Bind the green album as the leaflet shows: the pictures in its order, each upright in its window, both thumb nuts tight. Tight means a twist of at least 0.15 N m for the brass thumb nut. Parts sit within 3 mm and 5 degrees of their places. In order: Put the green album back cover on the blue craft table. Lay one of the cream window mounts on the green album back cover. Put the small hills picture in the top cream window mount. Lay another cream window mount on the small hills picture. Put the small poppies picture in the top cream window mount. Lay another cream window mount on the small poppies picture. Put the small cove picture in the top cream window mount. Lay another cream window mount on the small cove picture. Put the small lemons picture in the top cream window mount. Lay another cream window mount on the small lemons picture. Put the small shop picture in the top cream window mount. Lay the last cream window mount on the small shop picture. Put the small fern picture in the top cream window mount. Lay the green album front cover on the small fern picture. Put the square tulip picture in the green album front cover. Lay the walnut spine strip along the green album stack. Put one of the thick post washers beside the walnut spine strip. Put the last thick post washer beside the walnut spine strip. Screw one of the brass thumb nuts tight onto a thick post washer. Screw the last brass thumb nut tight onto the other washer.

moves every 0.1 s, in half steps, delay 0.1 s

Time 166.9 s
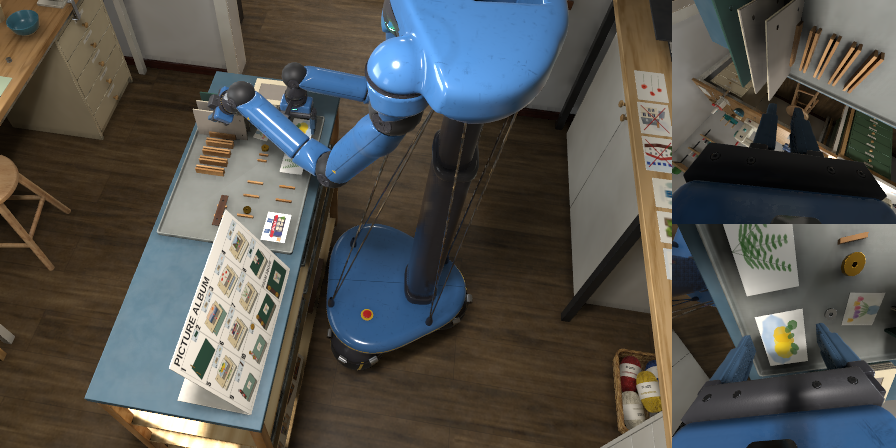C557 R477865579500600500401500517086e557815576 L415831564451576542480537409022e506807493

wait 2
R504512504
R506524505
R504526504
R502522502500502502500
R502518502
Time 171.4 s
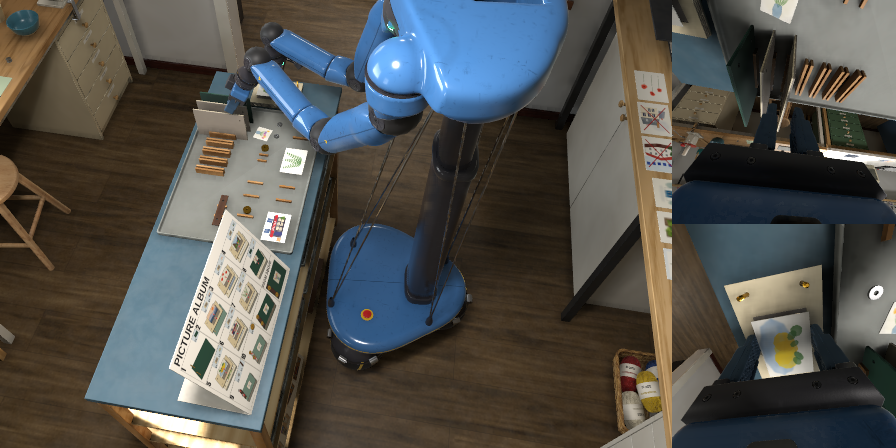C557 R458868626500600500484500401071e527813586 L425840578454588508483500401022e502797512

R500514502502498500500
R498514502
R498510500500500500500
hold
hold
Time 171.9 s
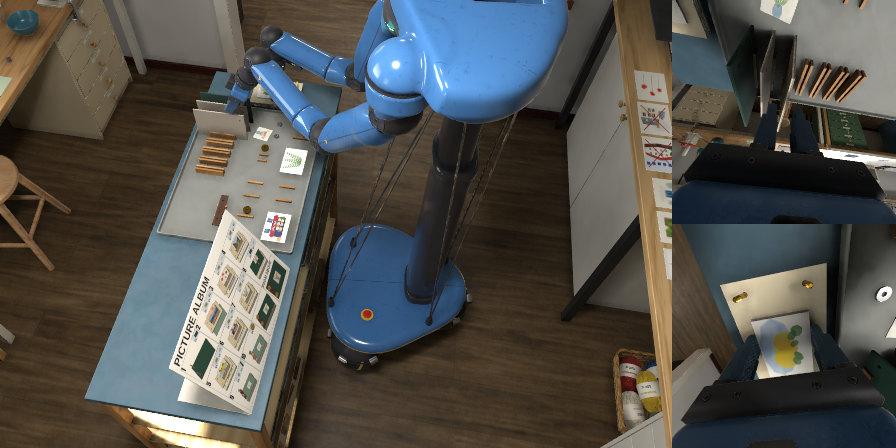C557 R458871627500600500485500401071e527813587 L425840578454588508483500401022e502797512

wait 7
R502498500
hold
hold
hold
R500502500
hold
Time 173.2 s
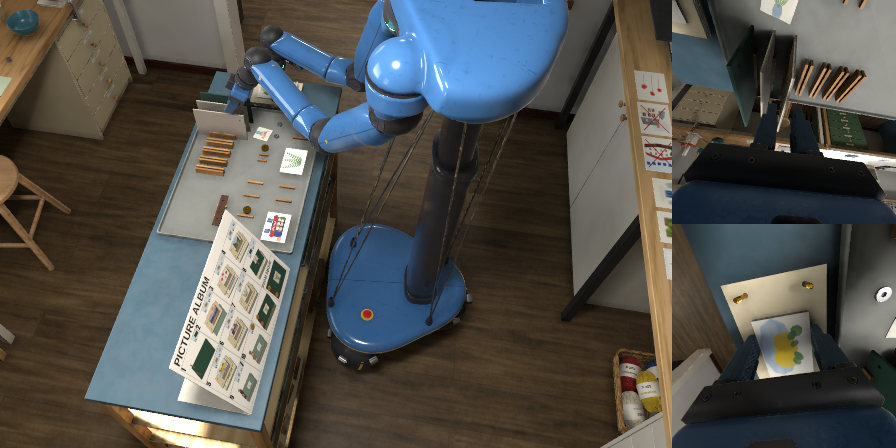C557 R458871627500600500485500401071e527813586 L425840578454588508483500401022e502797512

hold
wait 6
R502500498500500500510
hold
R500498500
hold
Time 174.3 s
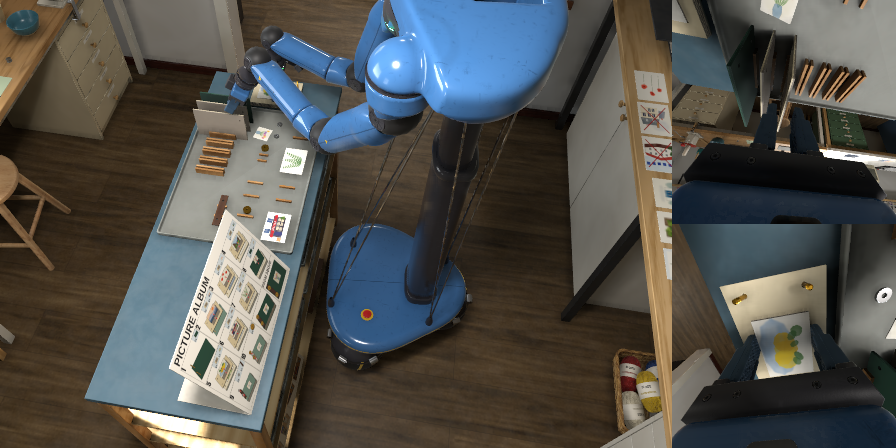C557 R458871626500600500485500401071e527813586 L425840578454588508483500401022e502797512

hold
hold
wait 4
L494510500
L484530501
L478542502
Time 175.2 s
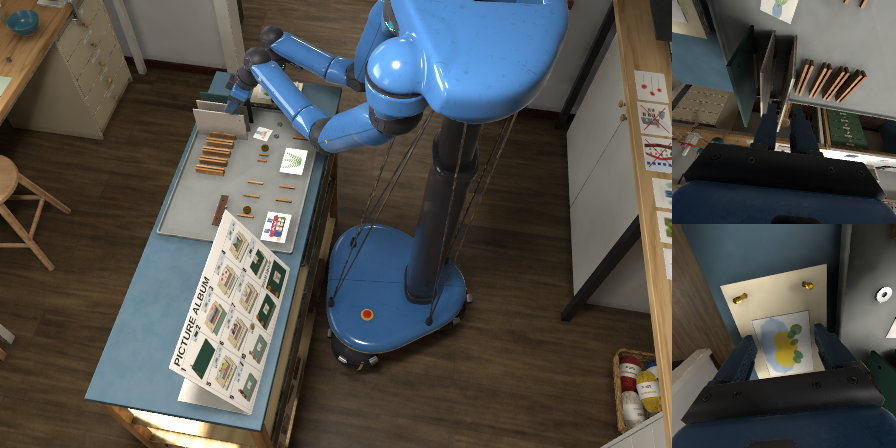C557 R458870627500600500485500401081e527813586 L425841578454588508483500401022e502796512

L476542502
L482530501
L494514500
hold
hold
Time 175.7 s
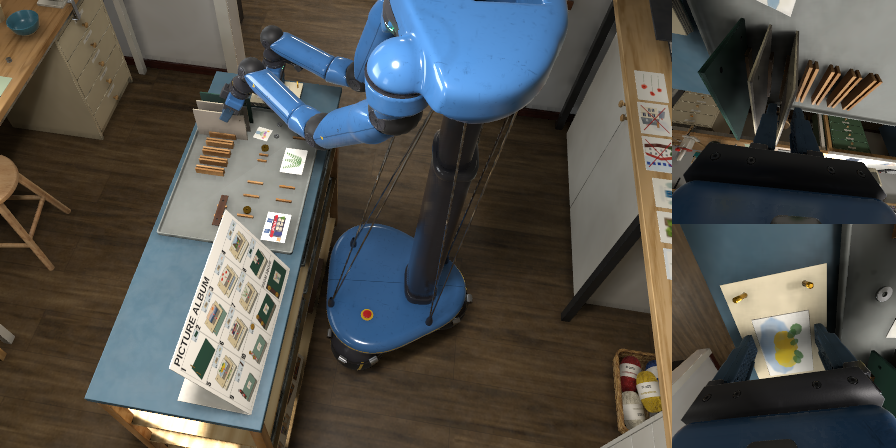C557 R458871627500600500485500401081e527813586 L420850579454589508483500401022e499794514

L500498498500500502478
hold
L500500500
hold
hold
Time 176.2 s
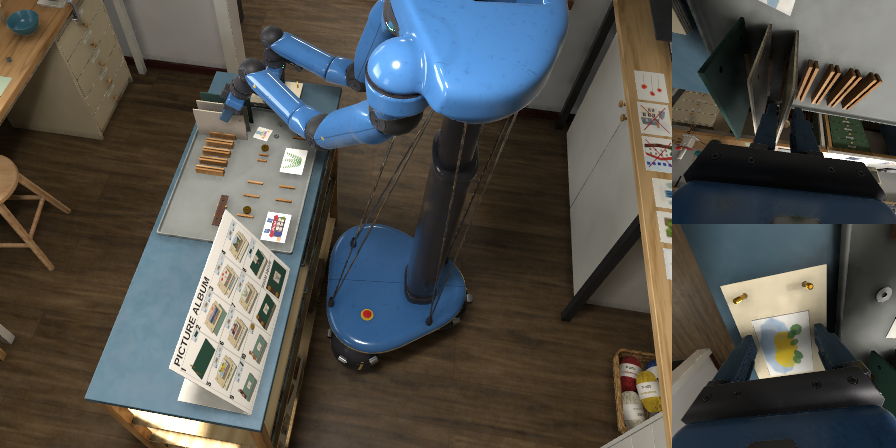C557 R458870627500600500485500401081e527813586 L420849579453588508483500401022e499794514

hold
hold
hold
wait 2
R500496500
R500492500500500500460
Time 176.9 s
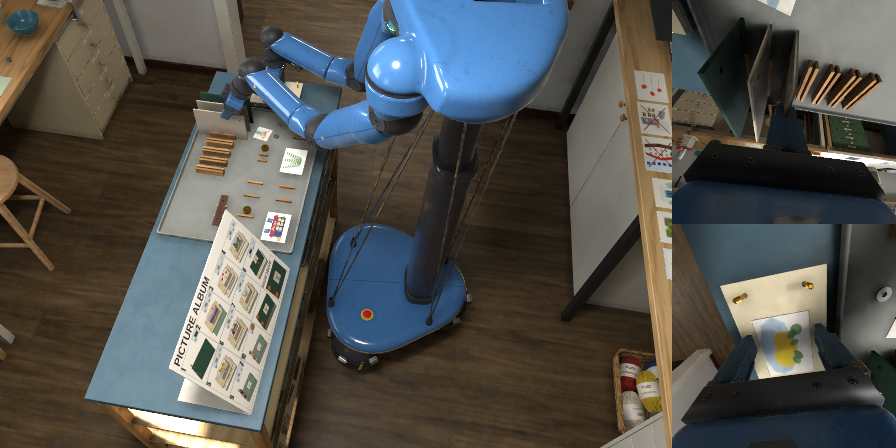C557 R458870627500600500485500401081e527813586 L420850579453588508483500401003e499794514

R502492500500500500460
R502496500500500500460
hold
R500500500500500500461
hold
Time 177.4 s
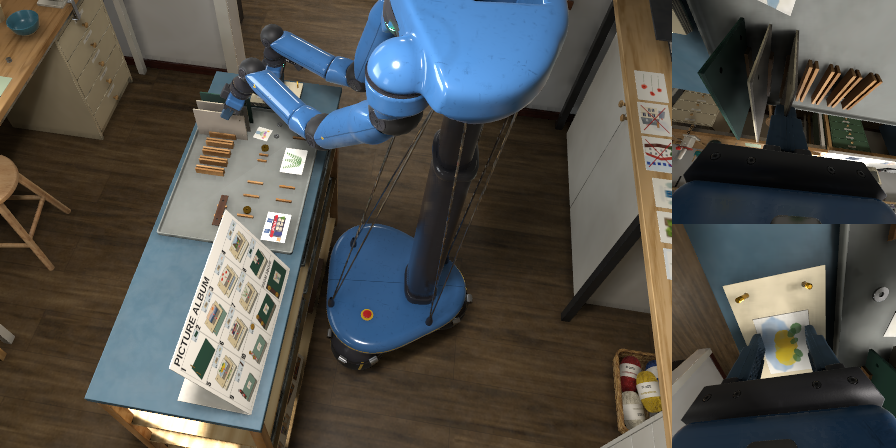C557 R458869627500600500485500401043e527813586 L420850579453588508483500401003e499794514

hold
hold
R498498500
R488500501
R478500502
R474500502
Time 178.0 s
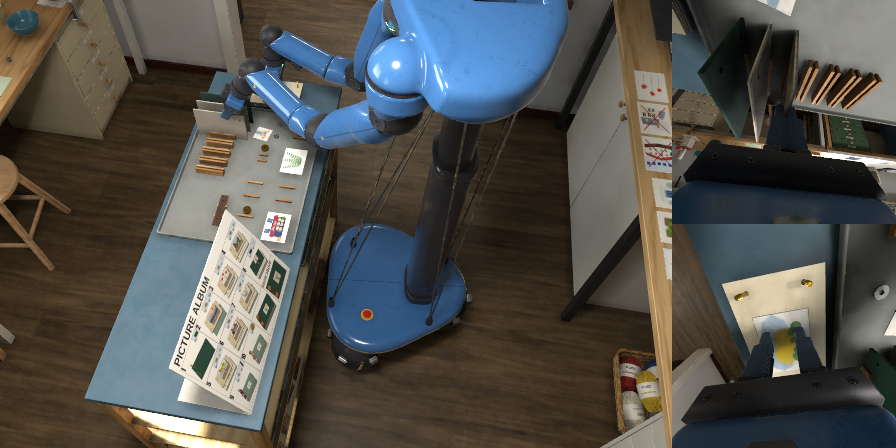C557 R457869627500600500485500401033e526813587 L420849579453588508483500401003e499794514

R472500504
R472500504
R474500504
R484504501
R492506501
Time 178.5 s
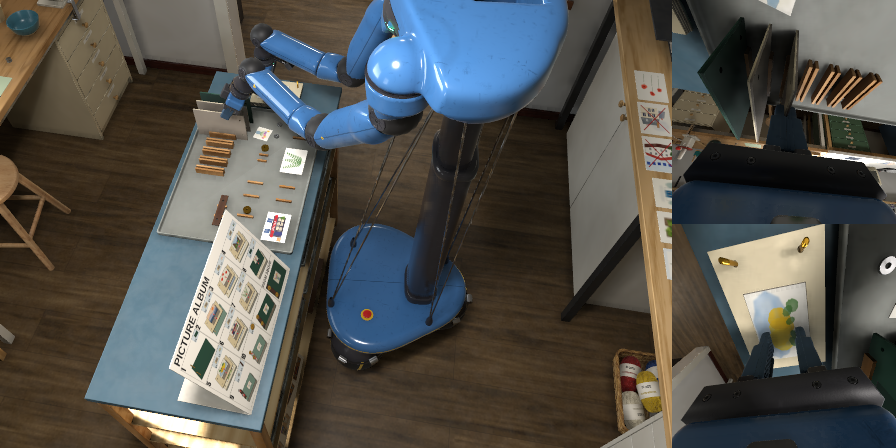C557 R449870628500600500485500401033e519811590 L420850579453588508483500401003e499794514

hold
hold
hold
R502500500
R504502500
hold
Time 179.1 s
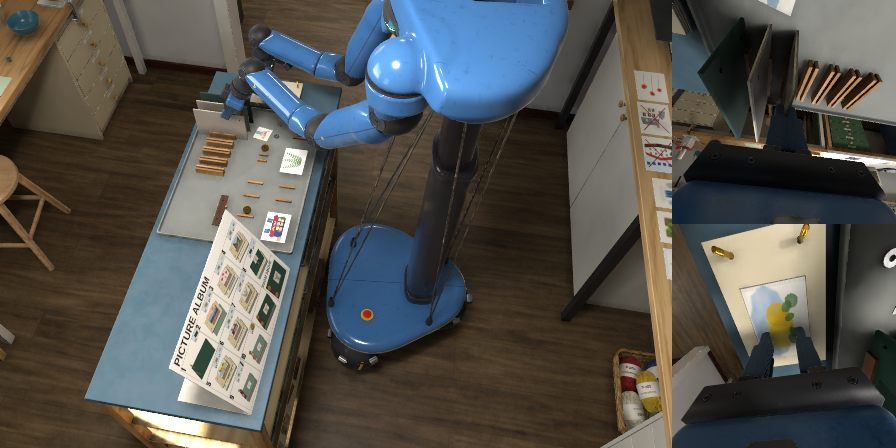C557 R449871628500600500485500401033e519811590 L420850579453588508483500401003e499794514

hold
R502498500500500500540
R508494499500500500540
R518492497500500500540
R526494496500500500540
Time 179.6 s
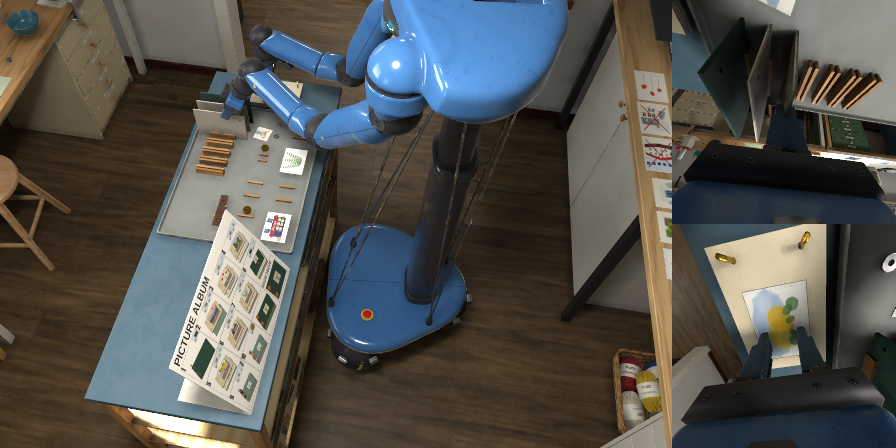C557 R451870628500600500485500401051e521812589 L420850579453588508483500401003e499794514

R530498496500500500530
R532500495
R528498496
R518500497
hold
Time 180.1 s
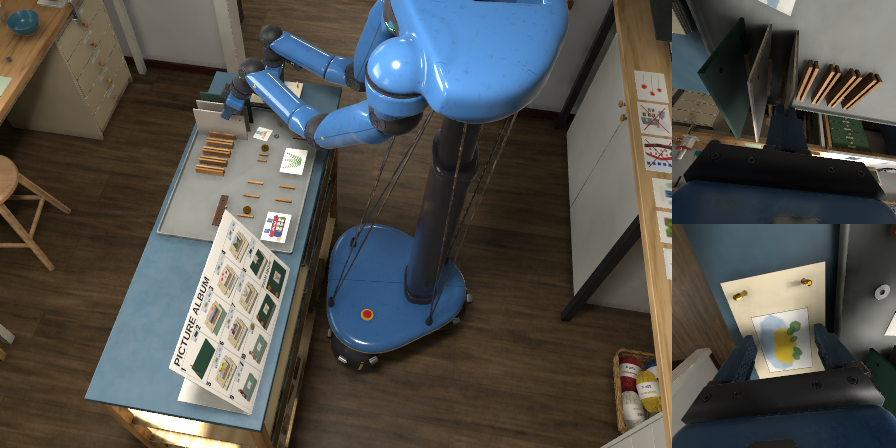C557 R458870626500600500485500401081e527813586 L420850579453588508483500401003e499794514

hold
hold
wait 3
L500472500
R500496500500500500481 L500446498
R500478498502494502500 L502442494502500500500
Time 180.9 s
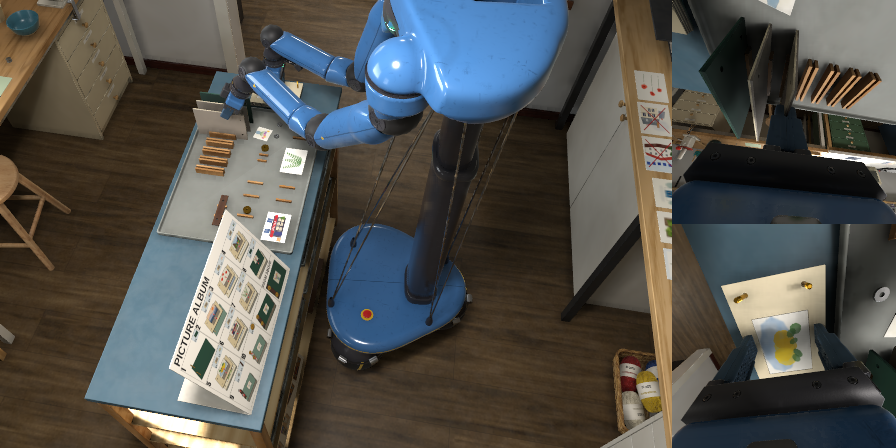C557 R458870626500600500485500401081e527813586 L420847579453588508483500401003e499794513

R502460496504486504500 L501450486506502500500
R503464492507470507500 L505470463524508498500
R503474486509456509500 L509490441542514497500
R504482478513448511500 L512504427554518498500
R504484472515444513500 L514508427560520497500
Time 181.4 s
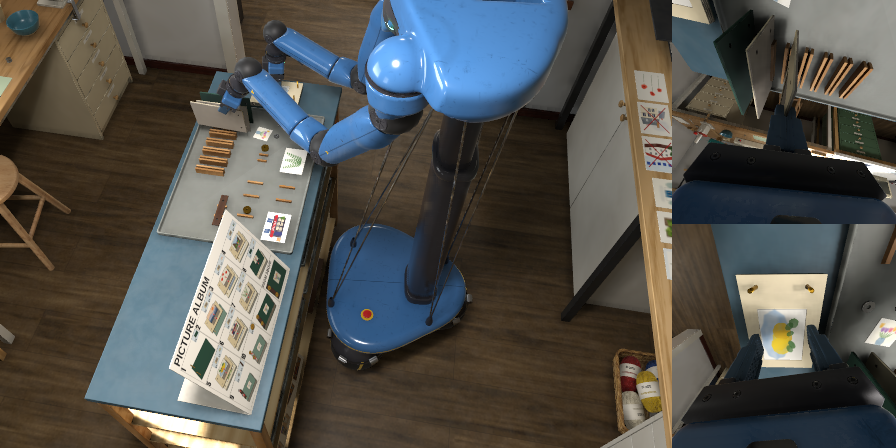C557 R458863625495600504506504400062e531814584 L421837572456586526478517404003e503802502

R505476463515442511500 L517506436562520499500
R504464455515442509500 L518498450562518501500
R508452445515442511500 L518486470562514503500
R509446435513442511500 L517478487564510503500
R510442425513442511500 L522476496564508503500
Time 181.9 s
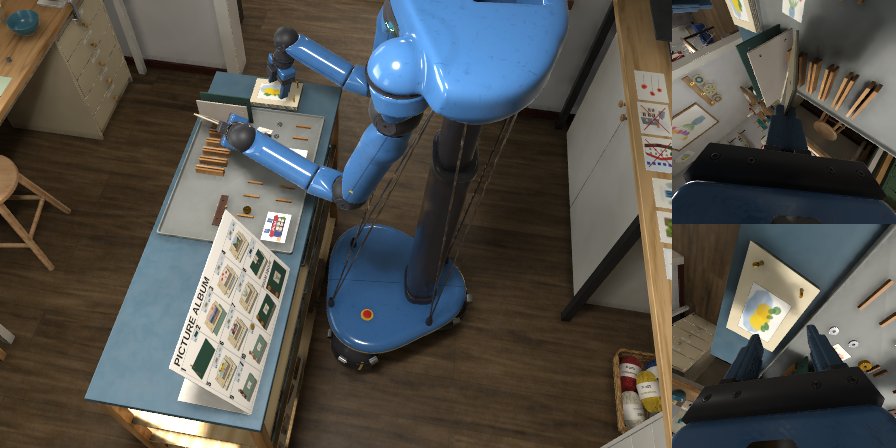C557 R460852612478597512560523424062e546816576 L426836556466551579462569439003e520814476

R507442417513442511500 L528478504565506505500
R503444417513442511500 L537486515560502503500
R497450420511444509500 L544498528556498501500
R494462426511448507500 L550516544548496500500
R491472437508452505500 L555530554538494499500
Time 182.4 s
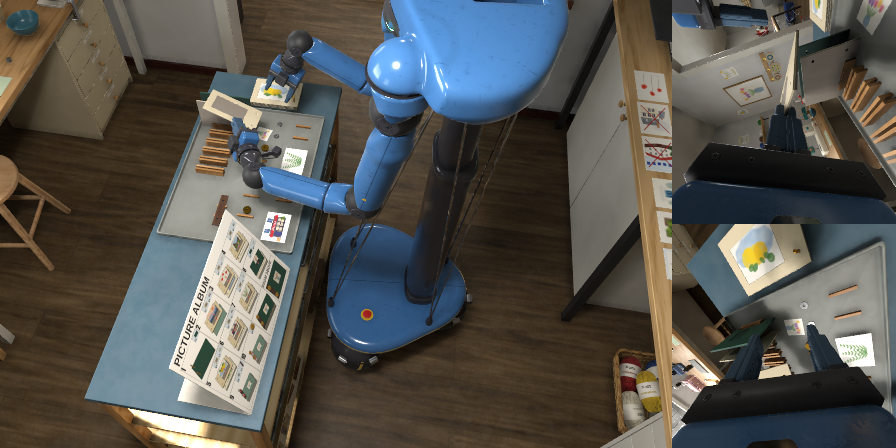C557 R461838592464593508586537465062e555815575 L434832559467504594459589482003e526815474

R486492453506464503500 L548534550528494500500
R484512471504478502500 L535528537518496499500
R489516485500488500500 L520514520510498499500
L507504507
hold
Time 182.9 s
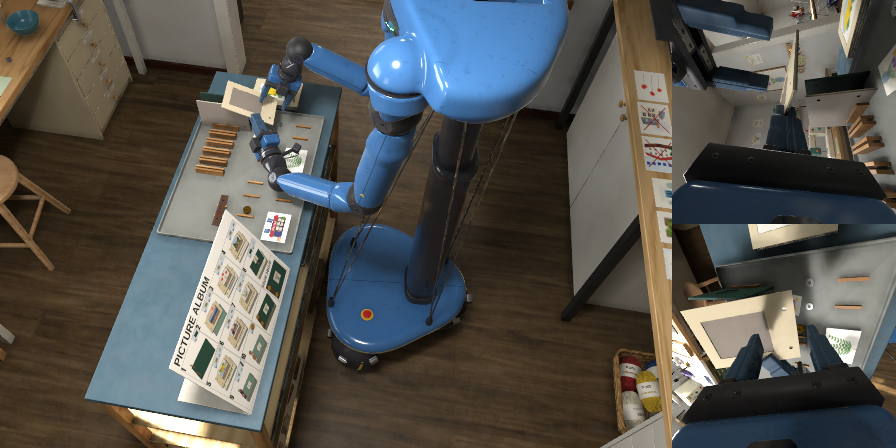C557 R458837580460592502591540494062e555815576 L445839570462482591460592502003e527815476

hold
hold
hold
R494514502500502502500
R486530505
R486530503
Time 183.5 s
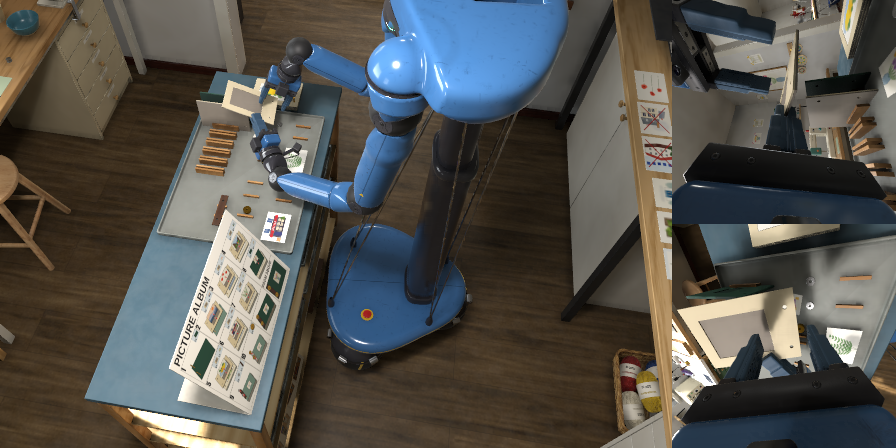C557 R457839581459591502591541493062e555815576 L445839570463482591460592502003e526815476

R490522501
R494512500
hold
L502498500
R502500500500500500476
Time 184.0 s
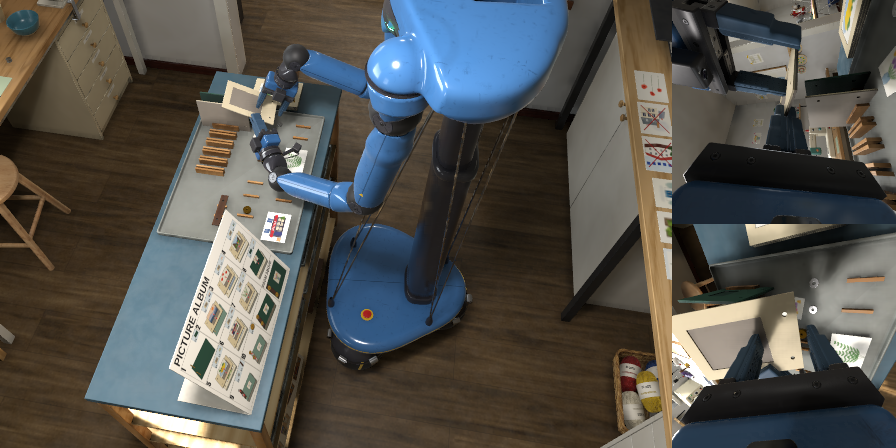C557 R455843581459591502591541493062e555815576 L445839570462482591460592502003e526815476

hold
hold
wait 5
L500498500500500500519
hold
hold
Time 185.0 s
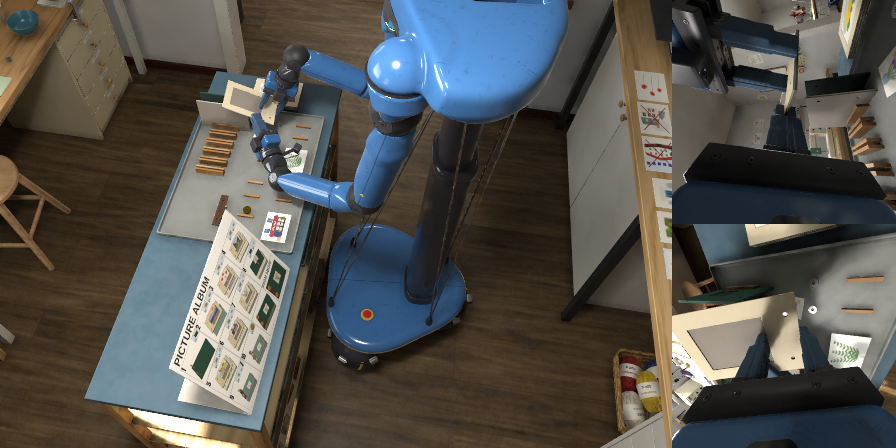C557 R455843581459591502591541493043e555815576 L445839570463482591460592501003e526815476

hold
hold
hold
hold
hold
L510504477
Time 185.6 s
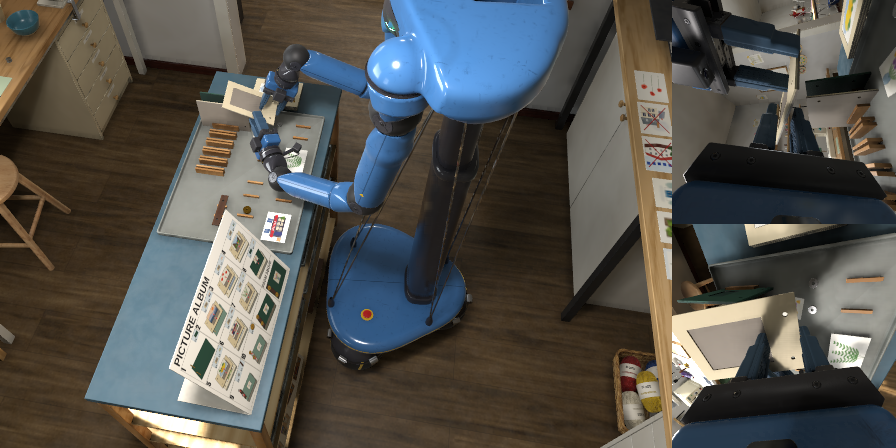C557 R455844581459591502591541493043e555815576 L445839570463482591460592502022e526815476

L522510450
L532516423500502500500
R502498504 L536516403500504502500
R508498521500502496500 L531510391498508504500
R514498545499504490500 L525504388498512506500
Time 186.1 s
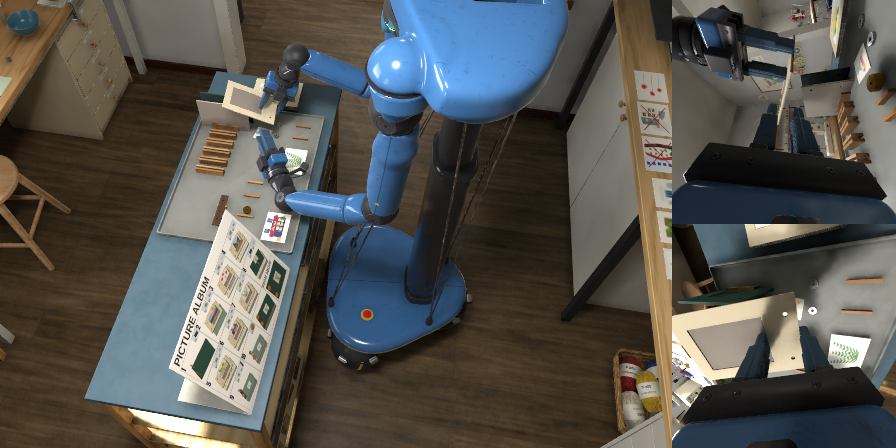C557 R456844582459591502591541493043e555815576 L452843551465482592459591502022e536816470

R517498565499504486500 L521502388500506498500
R520500577501504484500 L519502388501494490500
R518506577503502488500 L519494388503488484500
R514510575503502494500 L523486388501488482500
R515518583501508490500 L527476389499500484500
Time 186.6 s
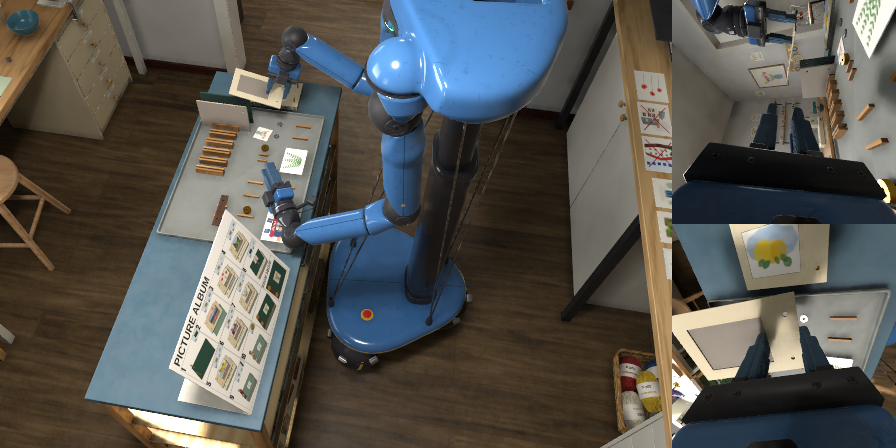C557 R460844601470595503595530490043e550816575 L458842520462485591466594501022e550815469

R516528595498510480500 L527470391497512488500
R520542593495506466500 L525474392495514492500
R521552581495502458500 L523482392496510498500
R514552553497500468500 L519494388498496504500
R510544523501500484500 L517508386501482510500
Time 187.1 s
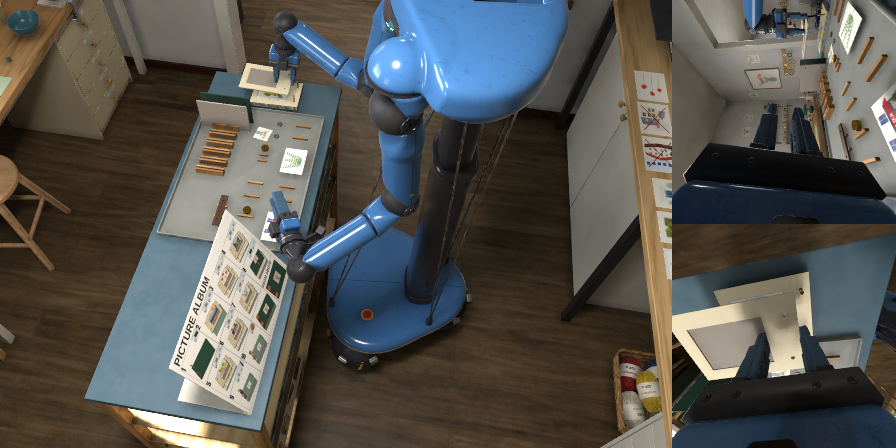C557 R465856624497600500599502485043e534815583 L466837487465491593473596499022e548815476

R506524505 L517518388503472516500
R504504500500500500500 L515524394503464518500
L511522415503466516500
L505518441503476512500
L500510472502486506500
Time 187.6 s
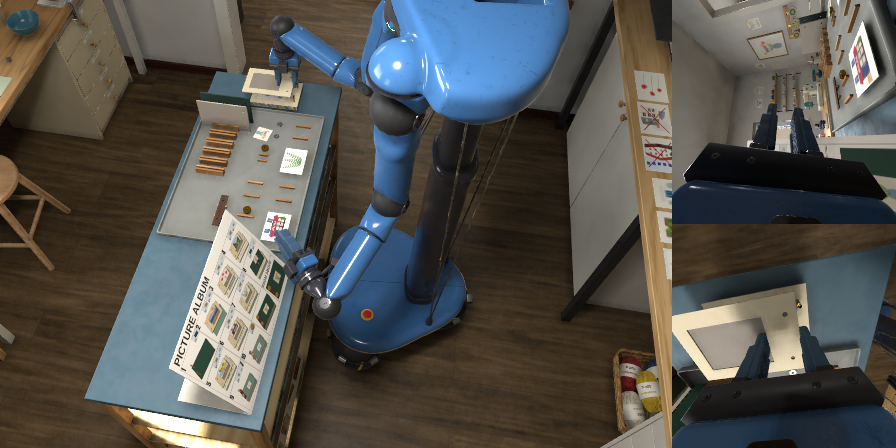C557 R466859625500600500599500485043e533815583 L470842462443482580461592493022e541815474

R498500500 L497502492
L498500498
hold
hold
hold
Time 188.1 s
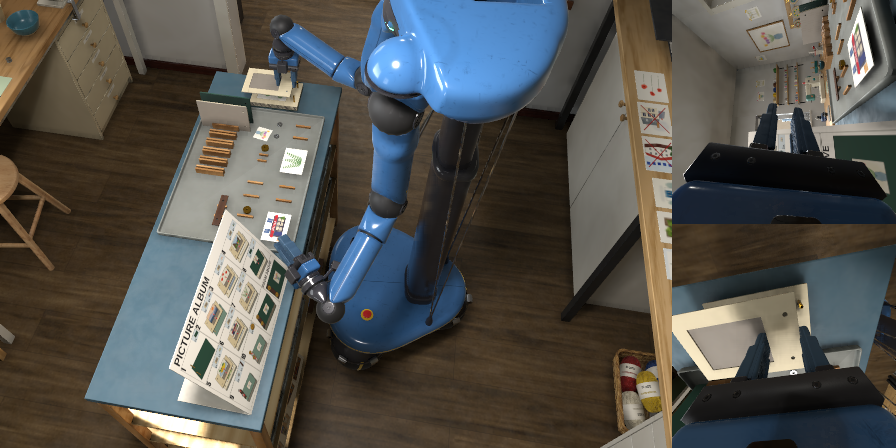C557 R466860625500600500599500485043e533815584 L469843461441482579461592492022e541816474

hold
hold
hold
R512502499
R524506498
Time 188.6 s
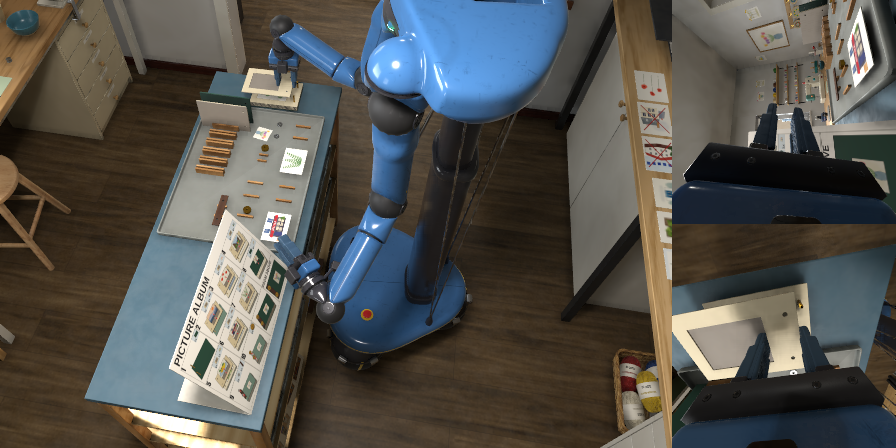C557 R467860625500600500599500485043e534815583 L469843461441482579461592492022e541816474

R526508498502500500500
R522508498
R514510499
R504512500
R500512500
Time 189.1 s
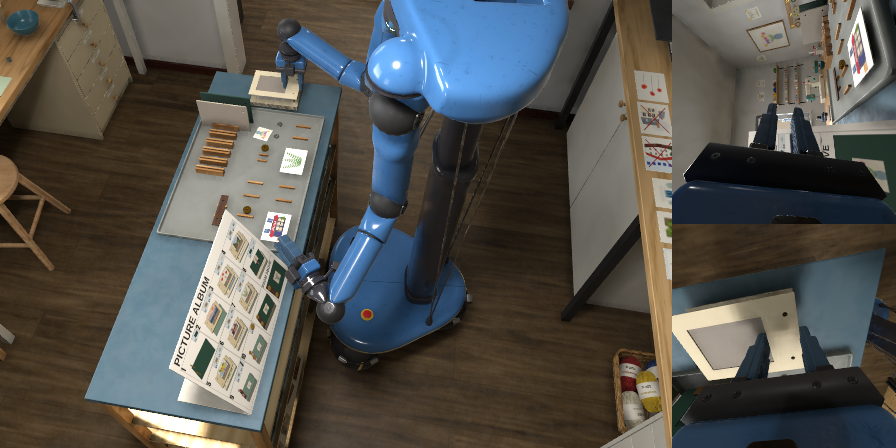C557 R472862625500600501599500485043e538815581 L469843461441482579461592492022e541816474

R500512500
hold
hold
hold
hold
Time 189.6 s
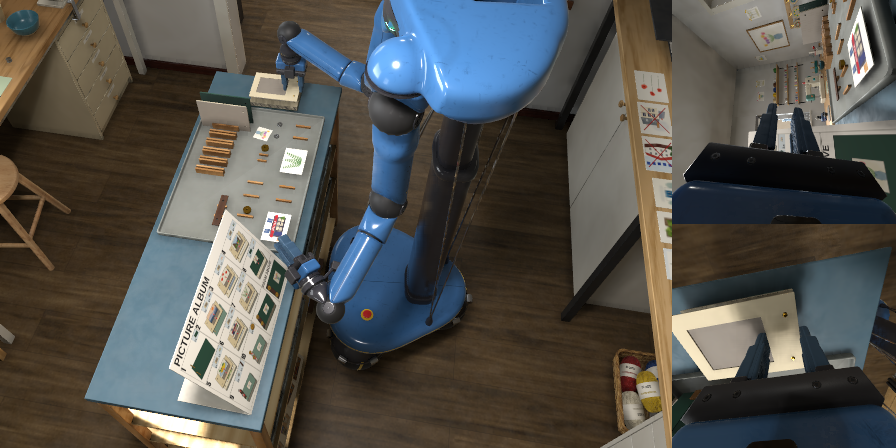C557 R472864625500600501599500485043e538815581 L469843461441482579461592492022e541816474

hold
R500500498
R500502498
R500510500
R500518500
R500524500
R500526500500500500513
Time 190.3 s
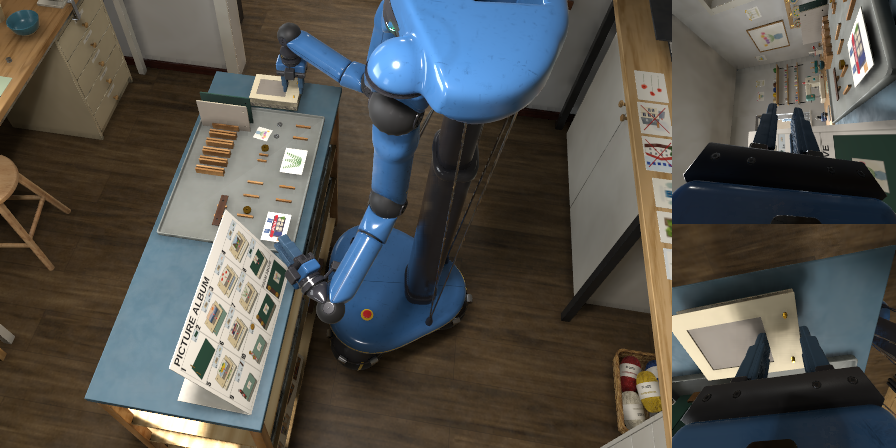C557 R472867624500600501599500485043e538815580 L469843461441482579461592492022e541816474

R500516500
hold
hold
hold
hold
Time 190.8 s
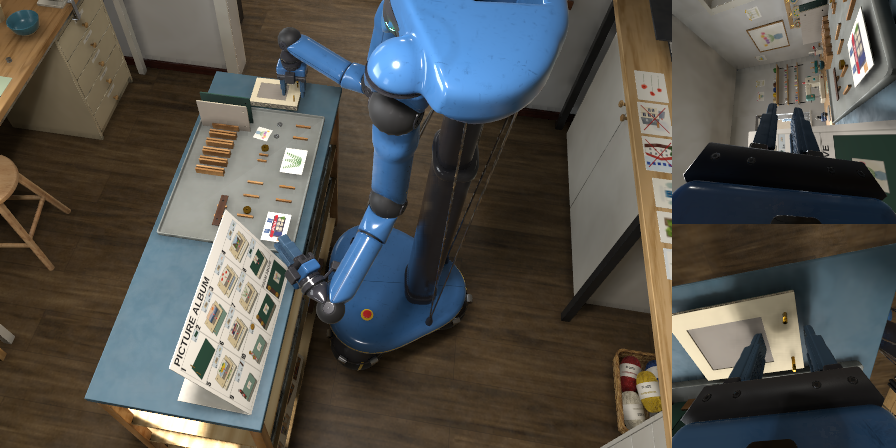C557 R472870624500600501599500485056e539815580 L469843461441482579461592492022e541816474

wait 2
R500472500
R500444498500500500530
R500438494500502500500
R499448484500508500500
R496466452500526500500
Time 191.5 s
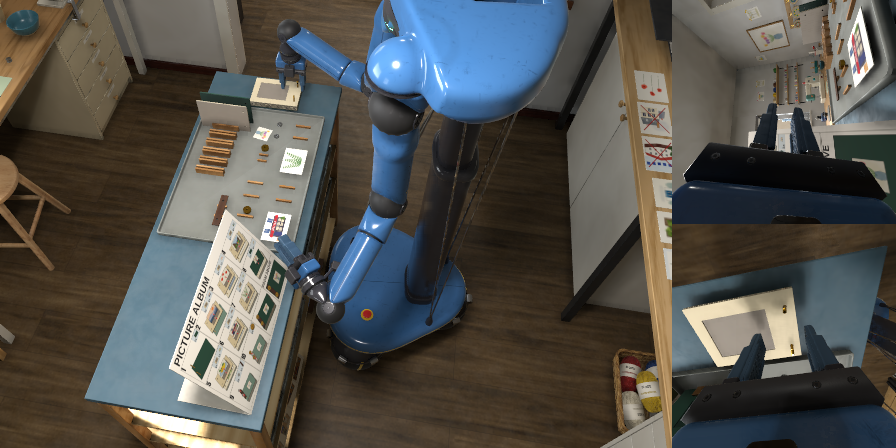C557 R472861624500600501599500484056e538815581 L469843461441482579461592492022e541816474

R495482418498546500500
R495494394498558500500
R494500384498564500500
R495504388498568500500
R493506396498568500500
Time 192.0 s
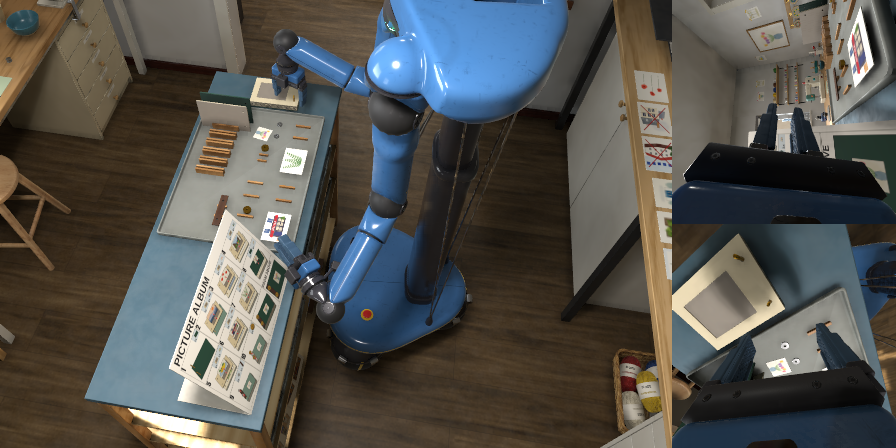C557 R470856601500600501583501444086e544816577 L469843461441482579461592492022e541816474

R494506402498568500500
R494504408498568500500
R495504412498568500500
R495504414498568500500
R493504416498570500500
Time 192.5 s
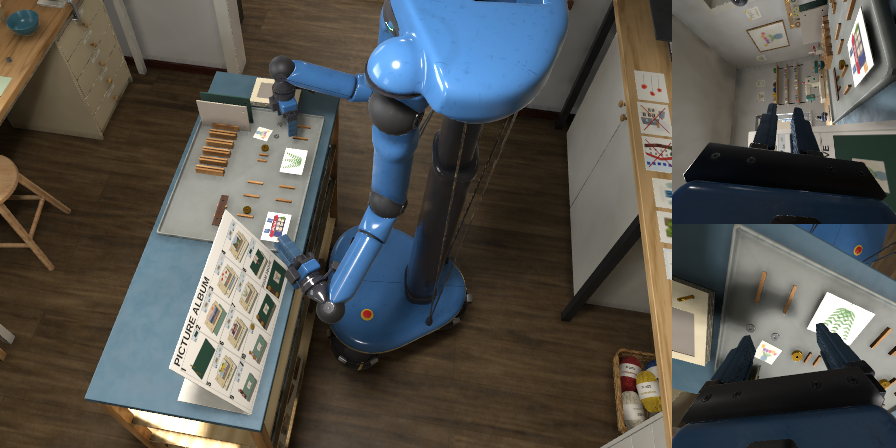C557 R469857575500600501533501405086e547816576 L469843461441482579461592492022e541816474

R493504416498570500500
R493504416498568500500
R495504418498568500500
R495504416498568502500
R495504416498568500500
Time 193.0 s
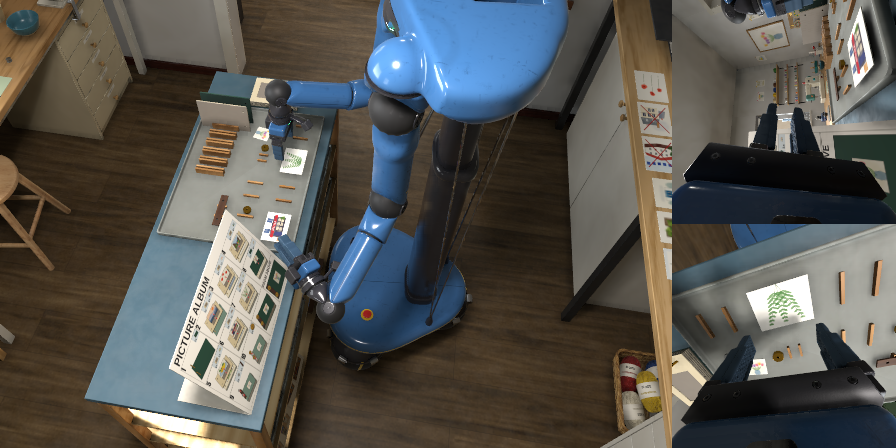C557 R467858550500600501462501408086e540816575 L469843461441482579461592492022e541816474

R493504414498568500500
R493504412498568500500
R494504408498568500500
R494504402498568500500
R493504396498568500500
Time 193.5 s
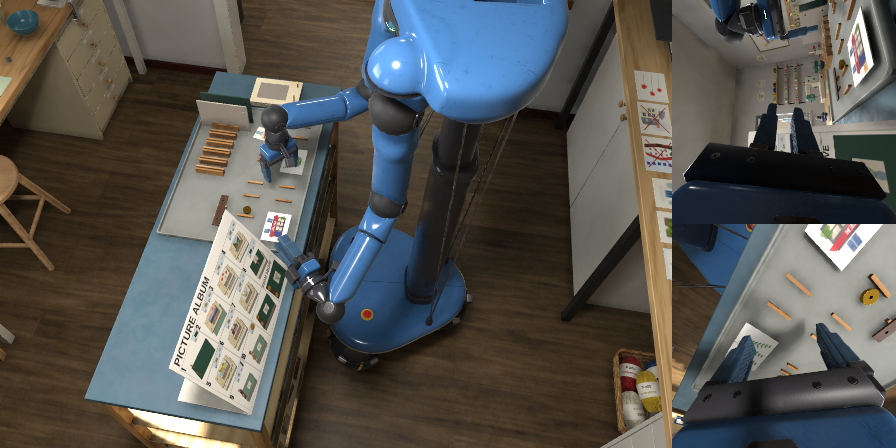C557 R465859528500600501417500444086e533815569 L469843461441482579461592492022e541816474

R493504390498568500500
R493508386498566500500
R493514386498562500500
R493522414498546500500
R496528448498528500500
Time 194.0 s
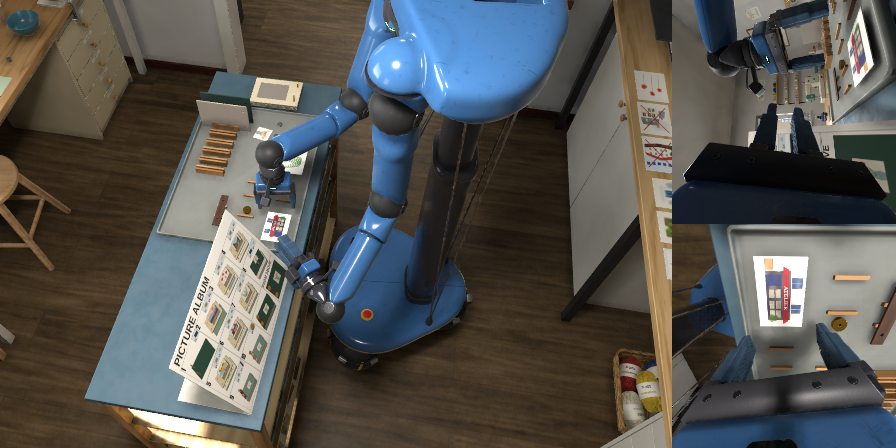C557 R464861498500600500400500504086e521810553 L469843461441482579461592492022e541816474

R498520476498514500500
hold
R500500500
hold
hold
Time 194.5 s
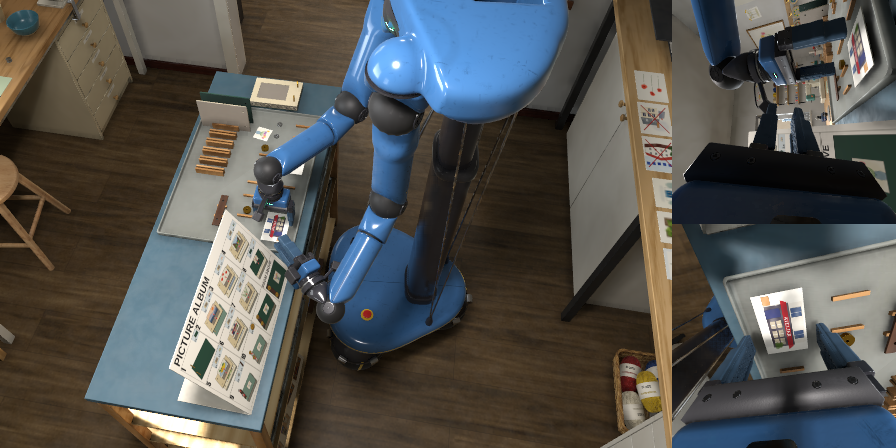C557 R463865491500600500401500517086e518807549 L469843461441482579461592492022e541816474

hold
hold
hold
R500512500
R500524500
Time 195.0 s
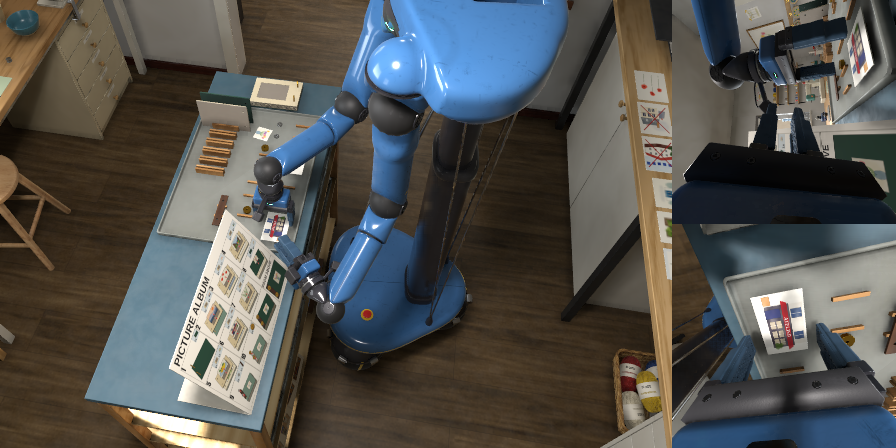C557 R463865491500600500401500517086e519807549 L469843461441482579461592492022e541816474

R502524500
R500520500
R500518500
R500516500
R500510500
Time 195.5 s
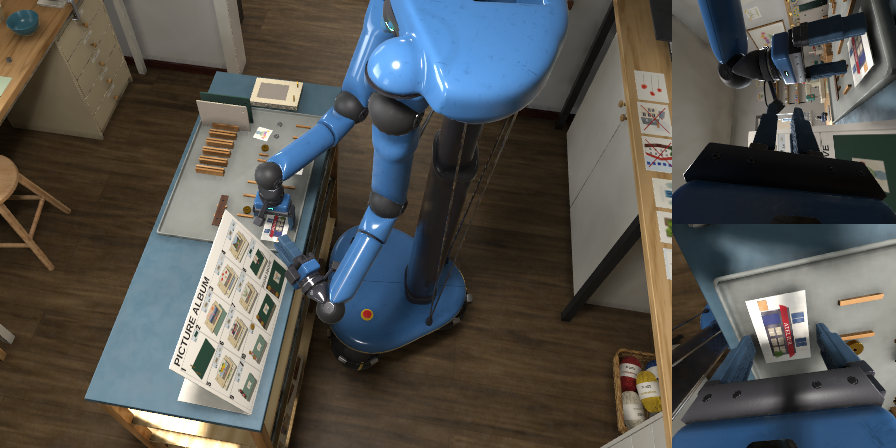C557 R463872491500600500401500517086e518807549 L469843461441482579461592492022e541816474

hold
hold
R502498500502500500483
R502500500
hold
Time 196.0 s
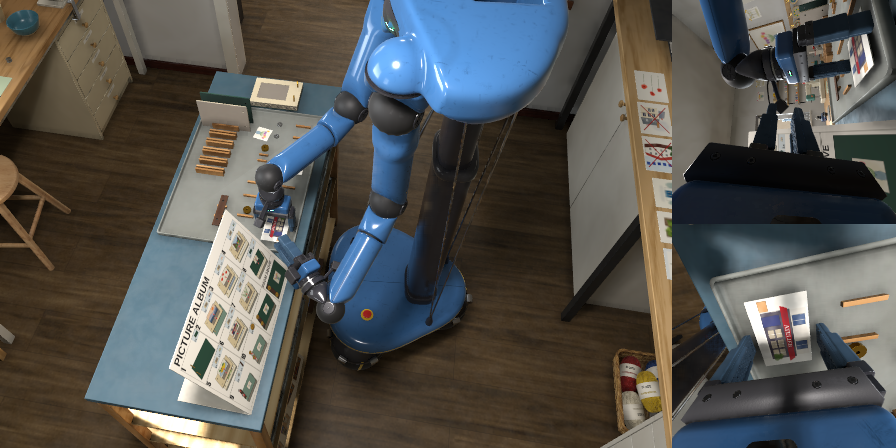C557 R463873491500600500401500517086e518807549 L469843461441482579461592492022e541816474

hold
hold
hold
R499478512500496500500
R496458528500492500500
R491462563500482500500
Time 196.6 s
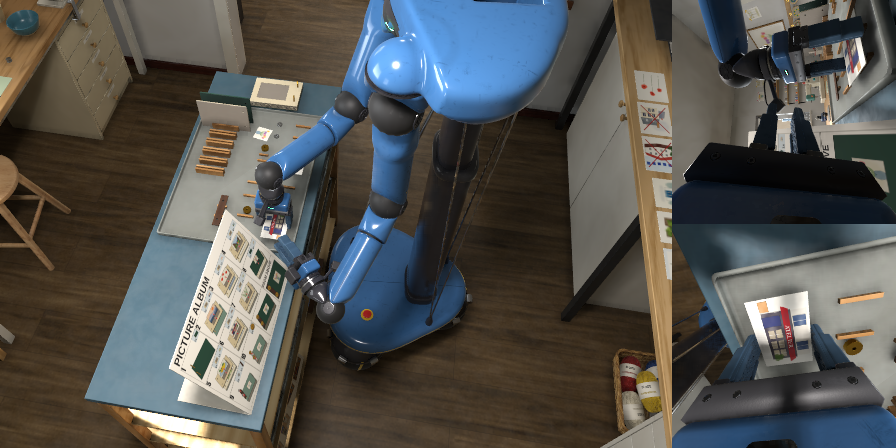C557 R463868494500600500401500514071e519808550 L469843461441482579461592492022e541816474

R488478595500472500500 L500498506498502500500
R485492616502468500500 L498490528494512502500
R486500622502466500500 L496482554488524503500
R490502623502466498500 L495476583482534503500
R492498623502464498500 L494470603478540504500
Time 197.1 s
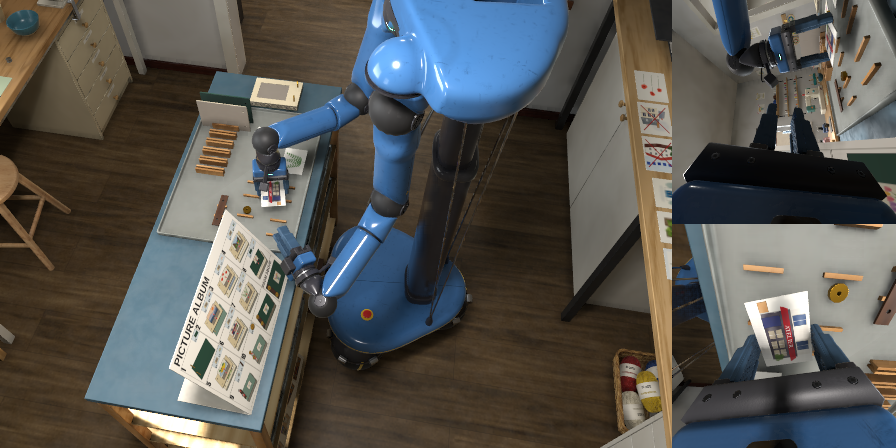C557 R459865520500600500401500487071e525813563 L469840469452486587458590491022e542815475

R494492621502464498500 L493472613474542504500
R498488623502466498500 L491476615472538502500
R500486622502466498500 L490484617470526498500
R502486622504464498500 L483494616468512497500
R502484622504464498500 L475510612461494495500
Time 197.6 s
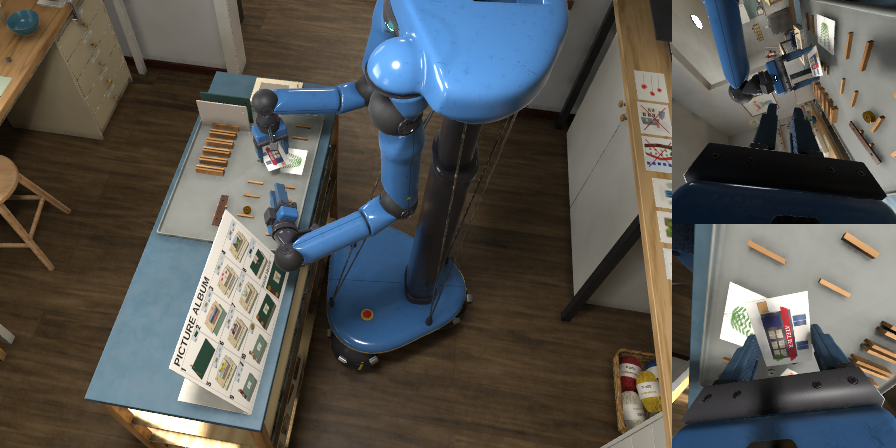C557 R458862554502600501411502455071e534815573 L466834501482511598454587482022e548815474

R502484622502466498500 L469524607453478494500
R504486624502464498500 L462522603450478496500
R502488622504462500500 L456512600448486500500
R496490623502458500500 L448504599446496500500
R488494621500454500500 L446498597446500500500
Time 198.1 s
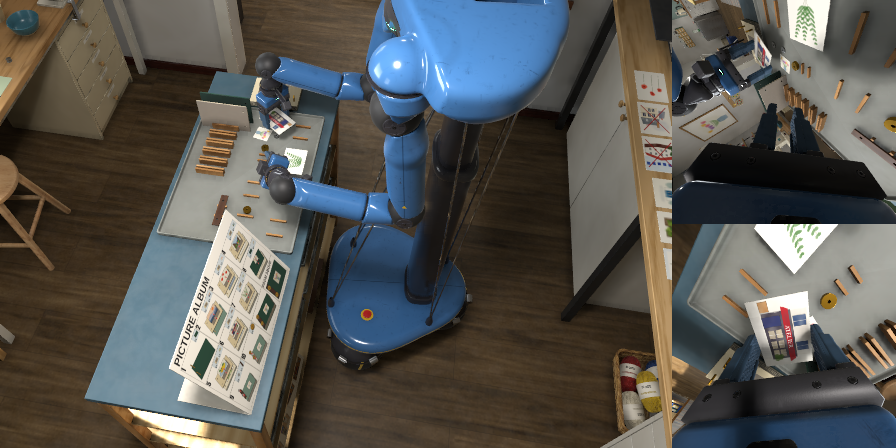C557 R459858587502600503431503427071e536815577 L456839530473553580461570440022e552815466

R480502622500452500500 L444496597448500500500
R476506622498448500500 L444494599450498500500
R476514618498448502500 L448490601454494502500
R479524606498452502500 L452490600458490505500
R486534575500466500500 L456490600462482507500
